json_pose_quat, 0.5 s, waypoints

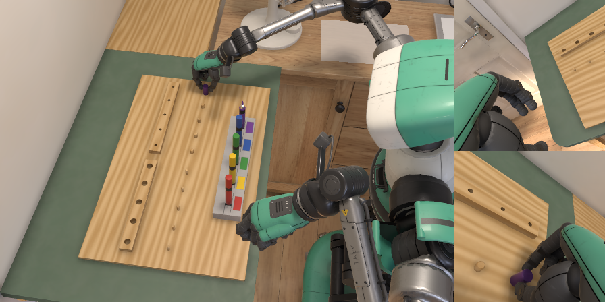R 614 -336 37, 4 0 -100, 99 -17 4, 6, tips 15 30 125, 16 59 126, 6 43 74, -10 40 66, -21 39 59. L 381 248 280, 0 -1 -100, -99 -15 1, 42, tips 15 -18 124, 23 -75 125, 6 -75 125, -10 -40 66, -21 -39 59. Base. Camera 387 698 1121, 9 -59 -80, -99 -15 0
{"right": {"position": [0.614, -0.336, 0.037], "rotation": [0.013, 0.764, 0.645, 0.014], "gripper": 0.006, "thumb": [0.015, 0.030, 0.125], "index": [0.016, 0.059, 0.126], "middle": [0.006, 0.043, 0.074], "ring": [-0.010, 0.040, 0.066], "little": [-0.021, 0.039, 0.059]}, "left": {"position": [0.381, 0.248, 0.280], "rotation": [0.005, 0.757, -0.653, 0.002], "gripper": 0.042, "thumb": [0.015, -0.018, 0.124], "index": [0.023, -0.075, 0.125], "middle": [0.006, -0.075, 0.125], "ring": [-0.010, -0.040, 0.066], "little": [-0.021, -0.039, 0.059]}, "base": [0.000, 0.000, 0.000]}

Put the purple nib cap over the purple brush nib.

{"right": {"position": [0.607, -0.328, 0.074], "rotation": [0.013, 0.765, 0.644, 0.013], "gripper": 0.000, "thumb": [0.016, 0.042, 0.121], "index": [0.017, 0.049, 0.122], "middle": [0.006, 0.044, 0.070], "ring": [-0.010, 0.040, 0.062], "little": [-0.020, 0.039, 0.056]}, "left": {"position": [0.380, 0.249, 0.279], "thumb": [0.015, -0.017, 0.124], "little": [-0.021, -0.040, 0.059]}}
